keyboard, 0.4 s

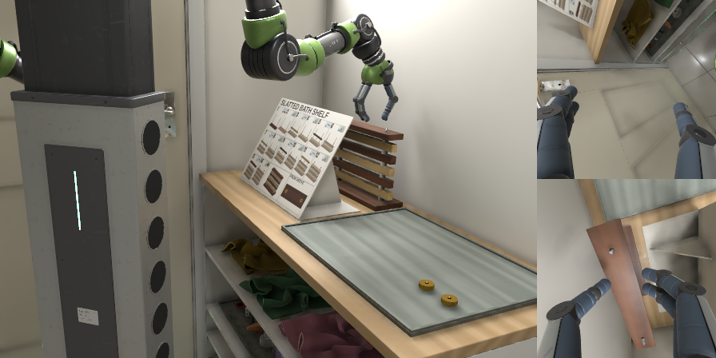R 301 220 1419, 1 100 1, -97 1 -24, 42, tips 0 -30 146, 12 29 147, -12 29 147. L -411 356 1340, 34 64 68, -29 77 -58, 126, tips 0 75 145, 12 -74 147, -12 -74 147. Base. Camera 475, 0 28 96, 100 -2 0

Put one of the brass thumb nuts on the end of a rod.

R> d19 f10 s111 i1 e18 l3 x29 thumb 0 16 -6 index 0 -11 -3 middle 0 -11 -3 L> s1
